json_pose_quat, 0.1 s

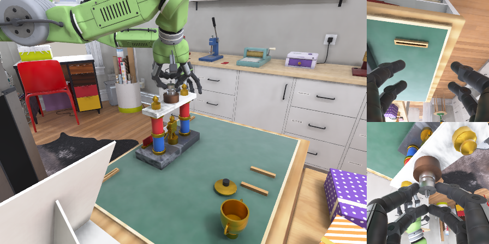R 589 -96 247, -7 51 -86, -99 -13 0, 20, tips 18 -18 146, 18 18 146, -18 7 143, -18 -7 143. L 670 151 113, 38 -20 -90, 48 88 0, 68, tips 18 42 146, 18 -42 146, -18 -42 147, -18 42 146. Base. Camera 621 -734 424, 1 90 -45, 100 -2 -1
{"right": {"position": [0.589, -0.096, 0.247], "rotation": [0.178, -0.724, 0.635, 0.201], "gripper": 0.020, "thumb": [0.018, -0.018, 0.146], "index": [0.018, 0.018, 0.146], "middle": [-0.018, 0.007, 0.143], "ring": [-0.018, -0.007, 0.143]}, "left": {"position": [0.670, 0.151, 0.113], "rotation": [0.216, 0.240, 0.945, -0.053], "gripper": 0.068, "thumb": [0.018, 0.042, 0.146], "index": [0.018, -0.042, 0.146], "middle": [-0.018, -0.042, 0.147], "ring": [-0.018, 0.042, 0.146]}, "base": [0.000, 0.000, 0.000]}

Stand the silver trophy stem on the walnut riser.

{"right": {"rotation": [0.178, -0.724, 0.635, 0.200], "gripper": 0.021, "thumb": [0.018, -0.020, 0.146], "index": [0.018, 0.019, 0.146], "middle": [-0.018, 0.008, 0.143], "ring": [-0.018, -0.008, 0.143]}, "left": {"ring": [-0.018, 0.042, 0.147]}}
